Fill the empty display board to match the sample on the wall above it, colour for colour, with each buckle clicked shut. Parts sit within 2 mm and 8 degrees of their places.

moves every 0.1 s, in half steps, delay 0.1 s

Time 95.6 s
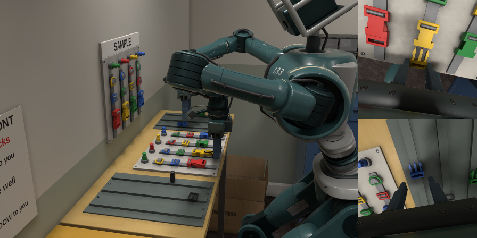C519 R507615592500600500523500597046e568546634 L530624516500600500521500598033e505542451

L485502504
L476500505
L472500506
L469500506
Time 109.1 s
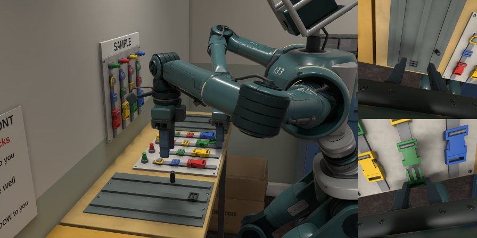C519 R535623536500600500523500597033e541540606 L493594457500600500521500598046e535547396

hold
R493502500
R484502502
R476502505
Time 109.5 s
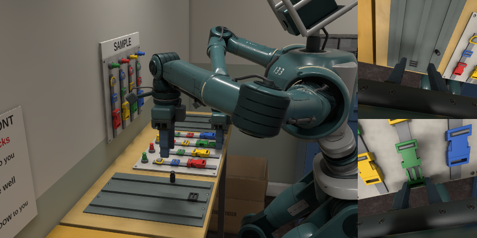C519 R534625536500600500523500597033e541541605 L493594457500600500521500598046e535547396

R473502508
R470502507
R472502506
R476502505
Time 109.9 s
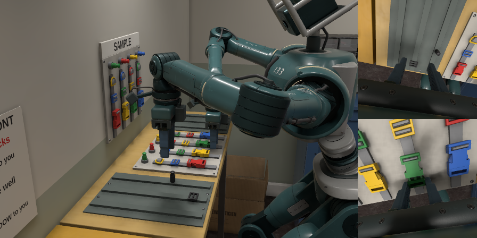C519 R529625537500600500523500597033e541542606 L493594457500600500521500598046e535547396

R475502506501500502500
R475502506
hold
R485502504
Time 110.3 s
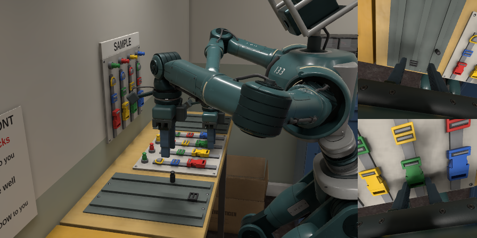C519 R528625537503600500522500598034e541543607 L493594457500600500521500598046e535547396

R494502502
R502502499
R506502498
R507502500
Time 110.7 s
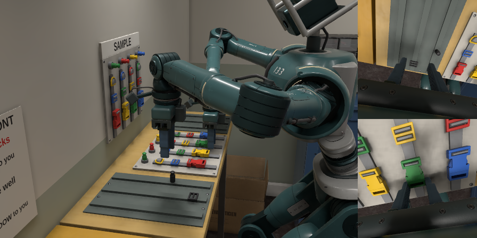C519 R528625537501600500523500597033e541543606 L493594457500600500521500598046e534547396

hold
hold
R503502500
R500502500502500499513
hold
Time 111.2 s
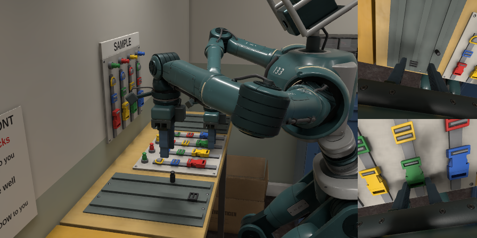C519 R528625537500600500523500597033e541543606 L493594457500600500521500598046e534547396

hold
hold
R500494500
R500472500
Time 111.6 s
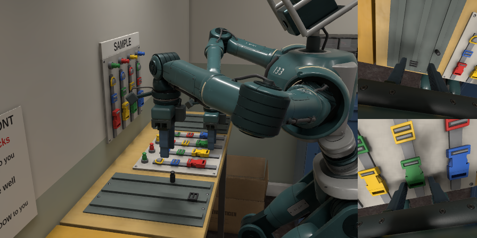C519 R528625537500600501523499597046e540543606 L493594457500600500521500598046e535547396

R498450501e516468508
R494444515
R487448530500500500524
R485436534
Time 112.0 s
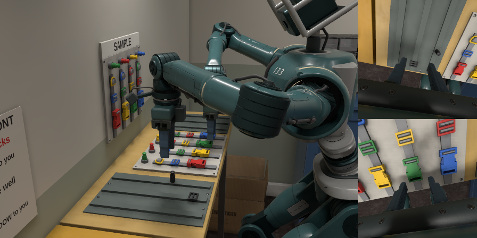C519 R527615539500600501523499597046e543538608 L493594457500600500521500598046e535547396

R484418529
R488412524
R491420522e532466516
R492438516
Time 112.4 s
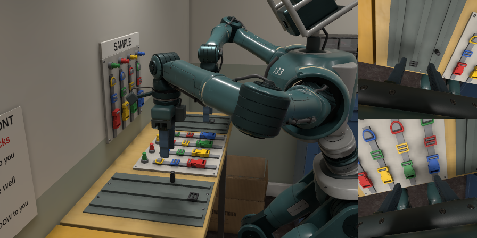C519 R524599545500600500523500597070e550533614 L493594457500600500521500598046e535547396

R493458510
R496480505
R500494503
hold
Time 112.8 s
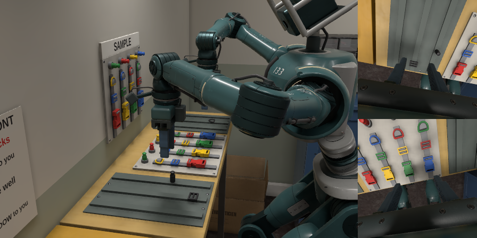C519 R523591547500600500523500597070e554529615 L493594457500600500521500598046e535547396

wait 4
R498502501
hold
hold
hold
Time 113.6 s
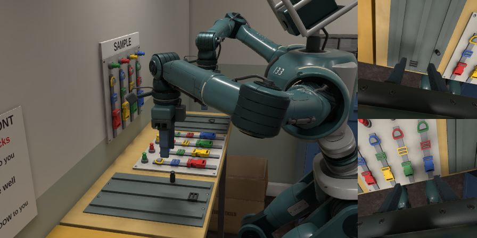C519 R523591548500600500523500597070e554529616 L493594457500600500521500598046e535547396

hold
hold
hold
hold
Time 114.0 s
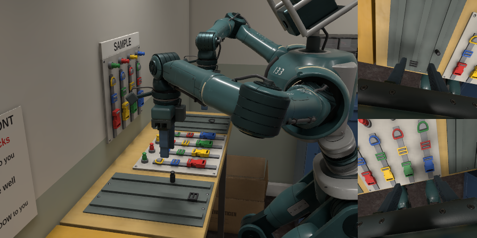C519 R523591548500600500523500597070e554529616 L493594457500600500521500598046e535547396

hold
hold
hold
hold
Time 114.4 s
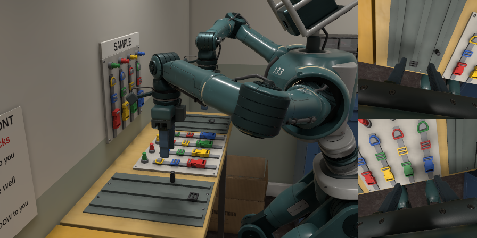C519 R523591548500600500523500597070e554529616 L493594457500600500521500598046e535547396

done
